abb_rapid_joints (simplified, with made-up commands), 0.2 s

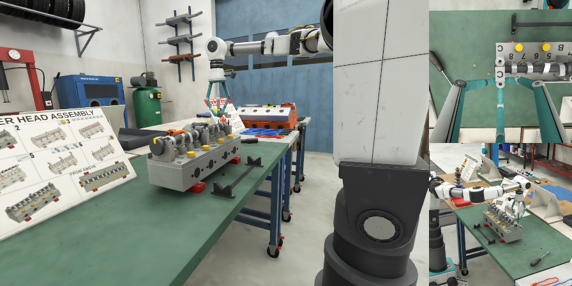R joints 113 66 -107 74 -83 93 124, 564 -471 989, -1 0 -100, 46 89 0, 16, tips 0 -15 199, 13 7 198, -12 7 198. Torso joints 320. Base. Camera 49 368 1083, 53 -82 -23, -84 -54 -4
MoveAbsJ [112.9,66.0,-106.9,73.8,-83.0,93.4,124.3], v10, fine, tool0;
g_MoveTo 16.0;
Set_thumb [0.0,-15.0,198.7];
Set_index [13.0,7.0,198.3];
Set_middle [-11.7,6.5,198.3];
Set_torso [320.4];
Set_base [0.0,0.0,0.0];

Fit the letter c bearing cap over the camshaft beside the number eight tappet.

MoveAbsJ [113.8,65.3,-109.5,73.8,-82.5,92.3,124.6], v60, fine, tool0;
g_MoveTo 0.5;
Set_thumb [1.0,-6.2,195.8];
Set_index [0.9,-3.3,193.3];
Set_middle [-7.7,5.5,197.3];
Set_base [0.1,0.0,0.0];
